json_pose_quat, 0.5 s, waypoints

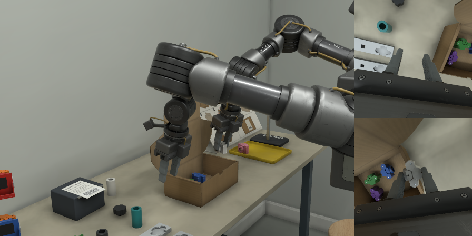R 581 -78 127, 30 -8 -95, -25 -97 0, 36. L 563 252 137, 24 0 -97, 0 -100 0, 44. Base. Camera -123 1110 607, 58 -77 -27, -80 -60 -3
{"right": {"position": [0.581, -0.078, 0.127], "rotation": [0.022, 0.980, -0.126, 0.155], "gripper": 0.036}, "left": {"position": [0.563, 0.252, 0.137], "rotation": [0.001, 0.993, 0.003, 0.122], "gripper": 0.044}, "base": [0.000, 0.000, 0.000]}

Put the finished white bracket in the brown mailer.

{"right": {"position": [0.560, 0.037, 0.106], "rotation": [0.002, 0.988, -0.016, 0.154], "gripper": 0.000}}
